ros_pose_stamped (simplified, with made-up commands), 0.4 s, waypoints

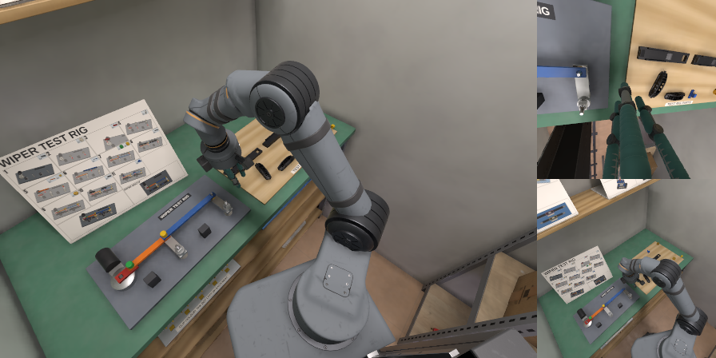R 510 71 96, 11 -19 -98, 97 -17 14, 34. Camera 10 143 732, 57 -21 -79, -35 -94 0
pose: {position: {x: 0.5103, y: 0.0710, z: 0.0955}, orientation: {x: 0.766, y: 0.634, z: -0.017, w: 0.107}}
gripper: {position: 0.0342}

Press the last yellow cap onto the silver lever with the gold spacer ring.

pose: {position: {x: 0.5677, y: -0.0737, z: 0.0897}, orientation: {x: 0.743, y: 0.648, z: -0.033, w: 0.164}}
